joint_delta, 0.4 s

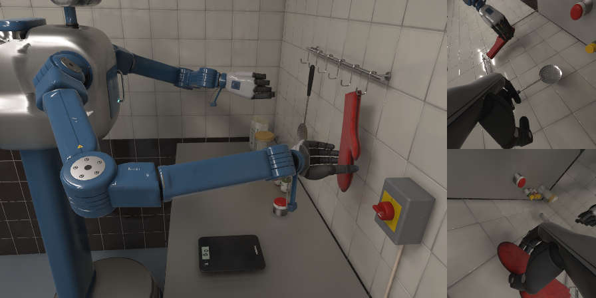R joints 47 63 -46 84 124 -30 -162, 932 -485 361, 100 4 -4, -5 92 -40, 70, tips 23 23 176, 30 114 178, 5 113 178, -18 110 172, -39 113 155. L joints 65 34 -71 120 -4 -68 -12, 821 53 451, 92 38 -14, -38 92 -1, 23, tips 24 -35 154, 24 -98 156, 9 -62 106, -14 -58 93, -30 -56 84. Torso joints 586. Camera 488 -1302 804, 9 90 -42, 100 -9 2

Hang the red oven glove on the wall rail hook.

R499498496506491507508525t498485500i500513500m500512500r500513500l500514500 Lt500500500i500501500m500500499r500500499l500500500
